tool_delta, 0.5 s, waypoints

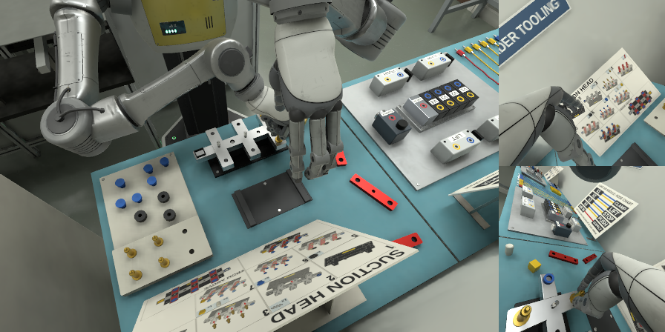R 74 553 425, 6 100 -1, 94 -6 -35, 2, tips 16 38 134, 17 64 135, 7 49 67, -11 47 60. L 55 317 238, 0 100 0, -25 0 97, 104, tips 9 10 133, 25 -112 135, 7 -113 135, -11 -113 131. Base. Camera 642, 0 86 51, 100 0 0

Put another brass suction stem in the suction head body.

R496499479500500500515t498489500i499511500m500498508r500498505 L500500500
